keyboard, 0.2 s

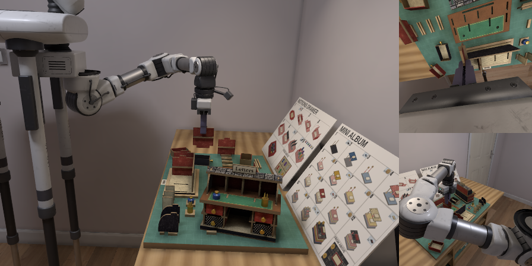R 25 312 1068, 1 100 6, -2 6 -100, 3. Base. Camera 506, 1 29 96, 100 -3 0

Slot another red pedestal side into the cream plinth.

> a23 r12 s37 i1 x3
